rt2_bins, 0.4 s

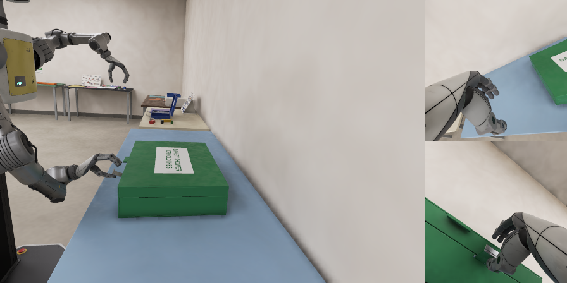R 510 -138 118, 94 1 -35, 35 1 94, 46, tips 13 20 134, 25 81 136, 6 82 135, -11 82 131. L 430 447 463, 0 -1 -100, -94 -34 0, 59, tips 12 -13 134, 25 -88 135, 7 -89 135, -11 -89 131. Base. Camera 709 -1222 557, 19 95 -26, 98 -18 8

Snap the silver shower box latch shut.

0 131 128 138 128 128 128 145 128 128 128 128 128 128 128 128 128 128 128 128 128 128 128 128 128 128 111 128 128 128 128 128 128 128 128 128 128 128 128 128 128 128
